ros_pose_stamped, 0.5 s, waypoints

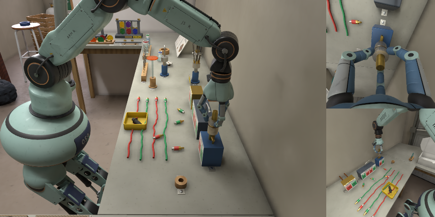R 562 -70 174, -1 0 -100, 97 -26 -1, 32, tips 0 -24 146, 22 11 146, -21 11 146. Camera 459 -748 618, -9 85 -52, 99 11 0
pose: {position: {x: 0.5620, y: -0.0697, z: 0.1737}, orientation: {x: -0.793, y: -0.609, z: 0.002, w: 0.003}}
gripper: {position: 0.0319}
thumb: {thumb_x: 0.0000, thumb_y: -0.0238, thumb_z: 0.1461}
index: {index_x: 0.0216, index_y: 0.0112, index_z: 0.1455}
middle: {middle_x: -0.0207, middle_y: 0.0115, middle_z: 0.1457}

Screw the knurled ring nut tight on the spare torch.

pose: {position: {x: 0.5629, y: -0.0706, z: 0.1751}, orientation: {x: -0.995, y: -0.101, z: 0.001, w: 0.003}}
gripper: {position: 0.0167}
thumb: {thumb_x: 0.0000, thumb_y: -0.0082, thumb_z: 0.1393}
index: {index_x: 0.0023, index_y: 0.0044, index_z: 0.1365}
middle: {middle_x: -0.0038, middle_y: -0.0005, middle_z: 0.1367}
